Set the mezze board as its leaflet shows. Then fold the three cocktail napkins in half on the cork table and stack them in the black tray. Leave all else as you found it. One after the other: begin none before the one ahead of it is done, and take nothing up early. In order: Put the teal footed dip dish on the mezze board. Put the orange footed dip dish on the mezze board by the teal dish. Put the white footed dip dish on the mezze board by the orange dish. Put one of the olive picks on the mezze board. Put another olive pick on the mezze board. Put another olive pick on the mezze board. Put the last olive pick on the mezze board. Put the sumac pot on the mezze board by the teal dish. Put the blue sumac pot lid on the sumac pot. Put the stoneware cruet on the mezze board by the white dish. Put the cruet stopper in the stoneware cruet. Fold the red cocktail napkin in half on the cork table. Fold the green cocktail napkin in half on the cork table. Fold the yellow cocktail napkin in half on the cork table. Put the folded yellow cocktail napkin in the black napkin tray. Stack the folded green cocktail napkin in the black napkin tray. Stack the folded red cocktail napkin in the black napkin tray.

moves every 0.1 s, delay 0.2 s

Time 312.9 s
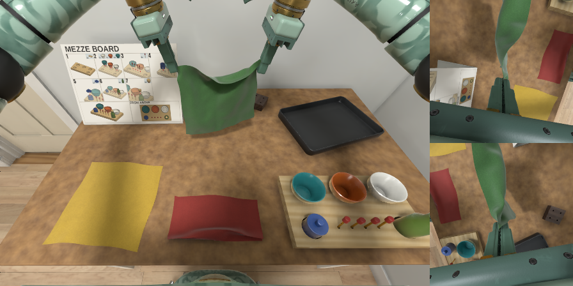C551 R531558361479598500500500600002e584528307 L473558361521598500501500400001e420529308 E500552

hold
hold
hold
hold
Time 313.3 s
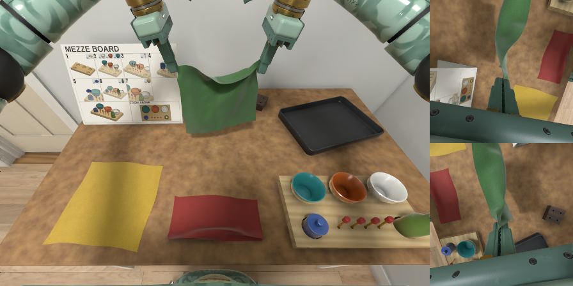C551 R531558361479598500500500600002e584528307 L473558361521598500501500400001e420529308 E500552

hold
hold
hold
hold
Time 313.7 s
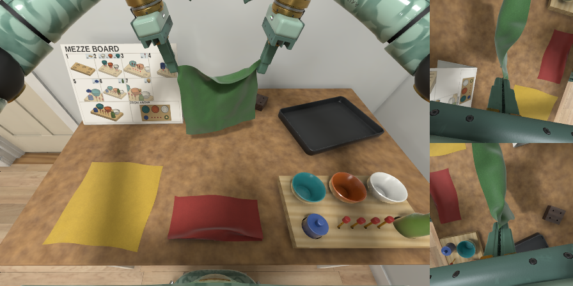C551 R531558361479598500500500600002e584528307 L473558361520598500501500400001e420529308 E500552

hold
hold
hold
hold
